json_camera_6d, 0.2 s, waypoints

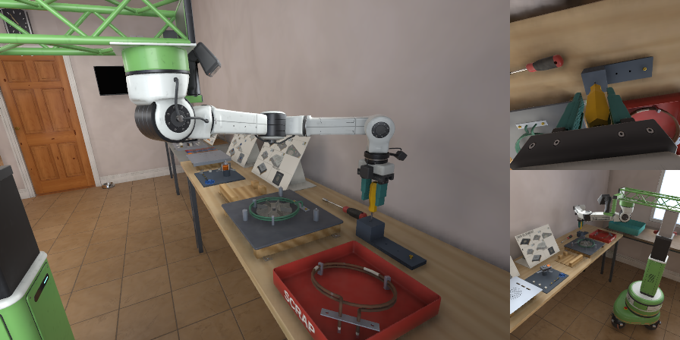R 374 91 796, 6 95 29, 40 25 -88, 44. Base. Camera 479, -5 -96 -29
{"arm": {"position": [0.374, 0.091, 0.796], "rotation": [0.913, -0.167, 0.371, 0.403, 0.247, -0.881], "gripper": 0.044}, "base": [0.000, 0.000, 0.000]}

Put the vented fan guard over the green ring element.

{"arm": {"position": [0.372, 0.065, 0.788], "rotation": [0.913, -0.168, 0.371, 0.403, 0.246, -0.881], "gripper": 0.044}, "base": [0.000, 0.000, 0.000]}
